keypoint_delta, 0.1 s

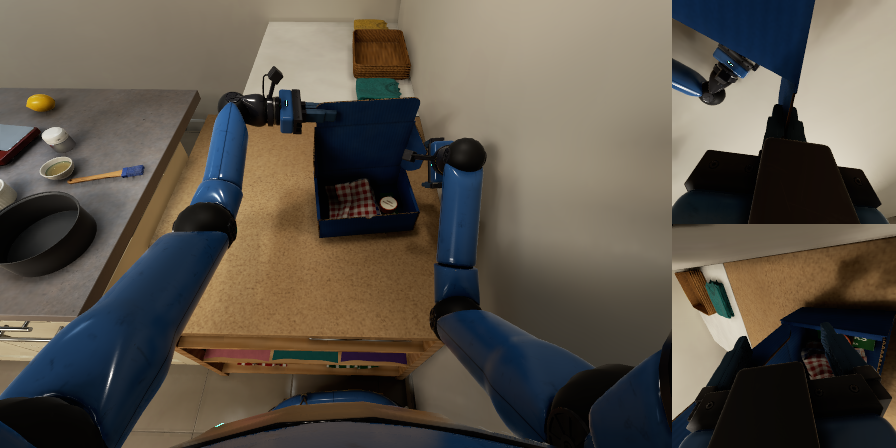R 251 567 602, -2 74 68, 5 68 -73, 92. L -13 431 640, 98 14 15, -12 -20 97, 6. Base. Head -3 54. Camera 752, 0 81 58, 100 0 0

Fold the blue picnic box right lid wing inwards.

R493502494495501496497497505 L501501499499500499498498511 B500500500
